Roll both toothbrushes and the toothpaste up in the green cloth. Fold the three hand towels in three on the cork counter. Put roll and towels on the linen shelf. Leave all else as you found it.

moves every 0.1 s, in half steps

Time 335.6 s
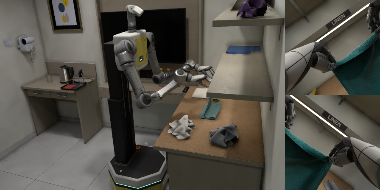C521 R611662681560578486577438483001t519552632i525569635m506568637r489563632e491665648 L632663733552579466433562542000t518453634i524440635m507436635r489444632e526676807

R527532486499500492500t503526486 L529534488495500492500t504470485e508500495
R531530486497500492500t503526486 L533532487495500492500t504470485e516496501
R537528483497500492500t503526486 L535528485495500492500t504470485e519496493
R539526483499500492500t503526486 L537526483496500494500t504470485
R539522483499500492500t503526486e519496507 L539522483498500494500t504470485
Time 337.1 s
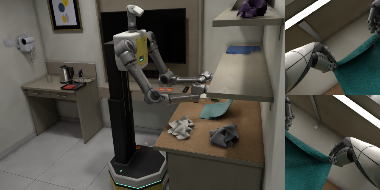C521 R644674668572568484566426486001t519553632i525570635m506569637r489563632e506661655 L664675720562568460443573536000t518453634i524440635m507436635r489444632e543671791

R537500483500500496500t503525486e538478503 L539500483t504470485
R539500483500500496500t503525486e540476505 L539500481498500496500t504470485
R541500483t503525486e544470503 L541502483t504470485
R541500481500500498500t503525486 L541502483t504470485
R541500481500500496500t503525486 L543500483498500498500t504470485
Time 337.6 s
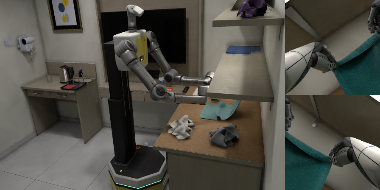C521 R655675663574566484564425486000t519553632i525570635m506569637r489563632e516654655 L676676715563566459444575535000t518453634i524440635m507436635r489444632e551666783

R541500481t503525486 L541500483498500496500t504470485
R539498483500500498500t503525486 L537498483t504470485
R533498485t503525486 L533498485t504470485
R525498488500500498500t503525486 L527498488t504470485
R517496491t503525486 L519498493500500498500t504470485
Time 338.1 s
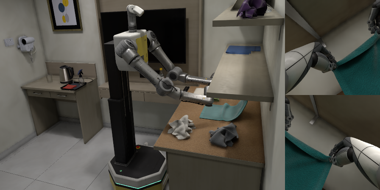C521 R665676659575564483562423486000t519553632i525570635m506569637r489563632e527645655 L685677711564565459445576534000t518453634i524440635m507436635r489444632e560659776

R510494493t503525486 L510498495t504470485
R502494498t503525486 Lt504470485
Rt503525486 L498496500t504470485
Rt503525486 Lt504470485
Rt503525486 Lt504470485
Rt503525486 Lt504470485
Rt503525486 Lt504470485
Rt503525486 Lt504470485
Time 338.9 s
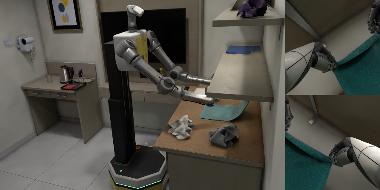C521 R666675658575564483563423486000t519553632i525570635m506569637r489563632e529642655 L686677710564564459446576534000t518453634i524440635m507436635r489444632e561657775

Rt503525486 Lt504470485
R494496502t503525486 Lt504470485
R494494504t503525486 Lt504470485
Rt503525486 Lt504470485
Rt503525486 Lt504470485
Rt503525486 Lt504470485
Rt503525486 Lt504470485
R494502500t503525486 L498502500t504470485
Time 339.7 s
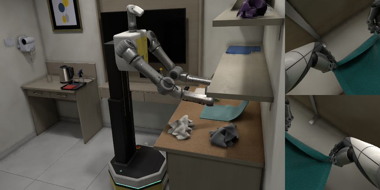C521 R666675659575564483563423486000t519553632i525570635m506569637r489563632e529643655 L686677710564564459446576534000t518453634i524440635m507436635r489444632e561657775

R494516500t503525486e506512504 L498516500t504470485e505512492
R496532500t503525486e508528503 L498534500t504470485e505530492
R496548502t503525486e510538503 L496548500t504470485e505540492
R498546502t503525486e510534503 L498548500t504470485e505538492
R496544500t503525486e508536503 L496544500500500500500t504470485e506538494
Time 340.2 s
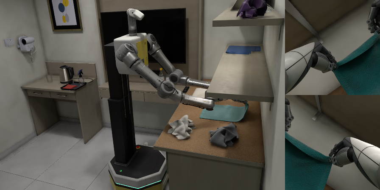C521 R666685659575564483563423486000t519553632i525570635m506569637r489563632e529650655 L686687710564565459445576534000t518453634i524440635m507436635r489444632e561665774

R496534500t503525486e506538502 L498534500t504470485e506538496
R494522500t503525486e502538500 L496522502t504470485e506534498
Rt503525486 Lt504470485
R496496502t503525486 Lt504470485
Rt503525486 Lt504470485
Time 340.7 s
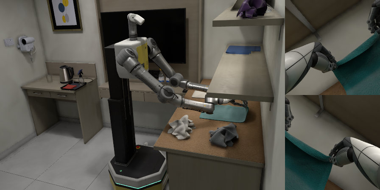C521 R666690659575564483563423486000t519553632i525570635m506569637r489563632e529658655 L687692710564565459445576534000t518453634i524440635m507436635r489444632e561672774

Rt503525486 Lt504470485
Rt503525486 Lt504470485
Rt503525486 L498498500t504470485
Rt503525486 Lt504470485
Rt503525486 L498498500t504470485
R496500500500502502500t503525486 L500500498500500502500t504470485
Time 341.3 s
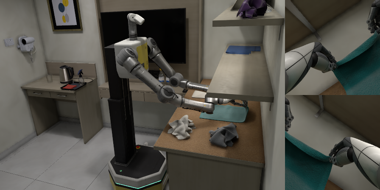C521 R666690659575564483563423486000t519553632i525570635m506569637r489563632e529658655 L687692710564565459445576534000t518453634i524440635m507436635r489444632e561672774

R500504498500502506500t503525486 L500504498502498506500t504470485
R502506496503502510500t503525486 L502508496507498508500t504470485
R502506496503502514500t503525486 L502508496509498511500t504470485
R496504498503504516500t503525486 L500504498509498513500t504470485
R490500503503504514500t503525486 L492500501507498514500t504470485
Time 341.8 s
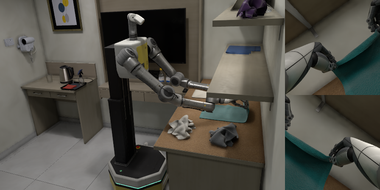C521 R666693658567572484570431483001t519553632i525570635m506569637r489563632e530659659 L687695709559573464438569538000t518453634i524440635m507436635r489444632e564671774

R482494505503504514500t503525486 L484498503507498514500t504470485e502500506
R477494508503502516500t503525486 L478498506509498513500t504470485
R471496510503502518500t503525486e486512499 L475496508509500515500t504470485
R471498510503502518500t503526486 L471498510509500515500t504470485
R473500508503502518500t503526486 L473500508509498517500t504470485
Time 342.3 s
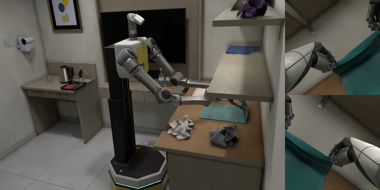C521 R660693660556582486579443479001t519552632i525570635m506569637r489563632e526664661 L681695712549582470429557542000t518453634i524440636m507436635r489444632e563672779

R473502508503502518500t503526486 L474502506509498517500t504470485
R475502508505502518500t503526486 L476500506509498515500t504470485
R477506508505502520500t503526486 L475504508511498515500t504470485e513494519
R477506510505502520500t503526486 L477506508511498517500t504470485e520490525
R477508510503502520500t503526486 L479510508509498517500t504470485e519488519
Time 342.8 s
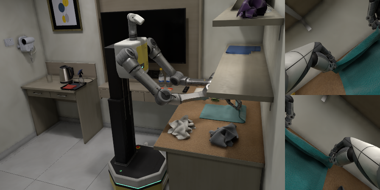C521 R654696662541590489587457476001t519552633i525569635m506568636r489563632e524664657 L675697714537591479421542544000t518453634i524439636m507436635r489444632e564672784

R479510508503504520500t503526486 L478510506509498517500t504470485
R480510505505504520500t503526486 L478510506509498517500t504470485
R480512505505502518500t503526486 L478510506509498517500t504470485
R480512505505502518500t503526486 L480512505509498517500t504470485
R480512505505502518500t503526486 L482512503509500517500t503470485
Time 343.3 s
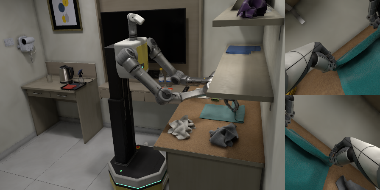C521 R649700664526596492592473472001t519552633i525569635m506568636r489563632e525662657 L670701716523596487415526545000t518452634i524439636m507436635r489444632e566671785

R482512507505502518500t503526486 L482512505509500515500t503470485
R484514505505502518500t503526486 L482514505509498515500t503470485
R484514505505502518500t503527486 L482514505509498515500t503470485
R484514505505502518500t503527486 L484514503507498518500t503470485
R486514505505502516500t503527486 L484514503507500516500t503470485
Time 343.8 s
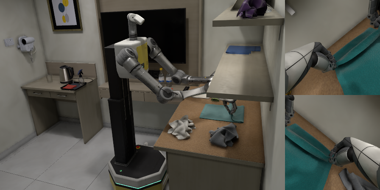C521 R645704666511599496595489470001t519551633i525569635m506568636r489563632e528661658 L665706717509599494412511546000t518452634i524439636m507436635r489444632e568669784

R488514505505500514500t503527485 L486514503507500514500t503471485
R488514505505500514500t503527485 L488516505507500512500t503471485
R490516503503500512500t503527485 L490516503507500512500t503471485
R490516503503500512500t503527485 L490516503507500512500t503471485
R490518503503500512500t503527485 L492516501505500510500t503471485
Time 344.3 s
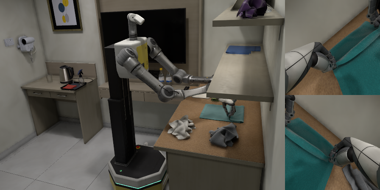C521 R642709667499600500595501470001t519551633i525569635m506567636r489563632e530659660 L663711718499600500411499546000t518452634i524439636m507436635r489444632e570667781

R492516503503500510500t503527485 L492518501505500510500t503471485
R494516500503500508500t503527485 L492518503505500508500t503471485
R494514500503500508500t503527485 L494514502505500508500t503471485
R494510502502500506500t503527485 L496510502t503471485
R496506502500500504500t503527485 L496504500502500504500t503471485
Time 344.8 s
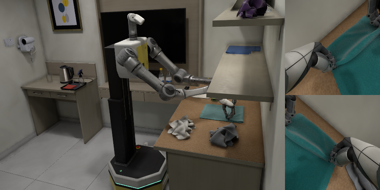C521 R641713667493600502595508470001t519551633i525569635m506567636r489563632e532657662 L662715718492600503412492546000t518452634i524439636m507436635r489444632e571666779

R496504500500500502500t503527486 Lt503471485
Rt503527486 Lt503471485
Rt503527486 Lt503471485
Rt503527485 L498500500t503471485
Rt503527485 Lt503471485
Rt503527485 Lt503471485
Rt503527485 Lt503471485
R496494500500500502500t503527486 L496492502500500502500t503471485
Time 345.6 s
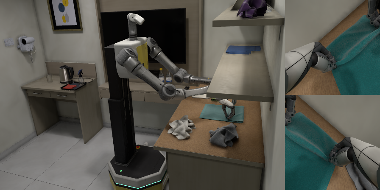C521 R641713667492600502595508470001t519551633i525569635m506567636r489563632e532657662 L661715718492600504412491546000t518452634i524439636m507436635r489444632e571665779

R494488500502500506500t503527486e512484495 L494484502502500504500t503471485
R492482503503500508500t503527485 L492480503502500506500t503471485
R492482503502500506500t503527485 L492478501502500506500t503471485
R494486502502500504500t503527485 L494484500502500506500t503471485
Rt503527486 Lt503471485
